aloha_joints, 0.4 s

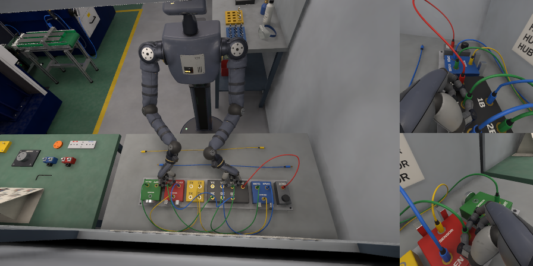R joints 30 14 -44 78 -23 -67 129, 672 -142 56, 65 28 -70, 42 -90 4, 2, tips 20 35 106, 19 58 107, 7 45 63, -10 43 55, -22 42 51. L joints 32 4 -36 67 -38 -83 145, 673 207 67, 75 8 -65, 8 -100 -3, 1, tips 22 -35 106, 19 -57 108, 7 -45 63, -11 -43 55, -22 -42 50. Torso joints 807. Base. Camera 891 113 1053, -49 -8 -87, -4 100 -8
[0.562, 0.078, -0.632, 1.167, -0.658, -1.452, 2.527, 0.01, 0.022, -0.035, 0.106, 0.019, -0.057, 0.108, 0.007, -0.045, 0.063, -0.011, -0.043, 0.055, -0.022, -0.042, 0.050, 0.524, 0.236, -0.772, 1.356, -0.403, -1.163, 2.243, 0.02, 0.020, 0.035, 0.106, 0.019, 0.058, 0.107, 0.007, 0.045, 0.063, -0.010, 0.043, 0.055, -0.022, 0.042, 0.051, 0.807, 0.000, 0.000, 0.000]

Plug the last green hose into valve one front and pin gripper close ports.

[0.570, 0.068, -0.633, 1.118, -0.650, -1.431, 2.539, 0.00, 0.021, -0.060, 0.089, 0.024, -0.033, 0.089, 0.007, -0.045, 0.063, -0.010, -0.043, 0.055, -0.021, -0.041, 0.051, 0.529, 0.228, -0.772, 1.332, -0.394, -1.159, 2.238, 0.00, 0.021, 0.059, 0.089, 0.024, 0.034, 0.089, 0.007, 0.045, 0.063, -0.010, 0.043, 0.055, -0.021, 0.041, 0.051, 0.805, 0.000, 0.000, 0.000]
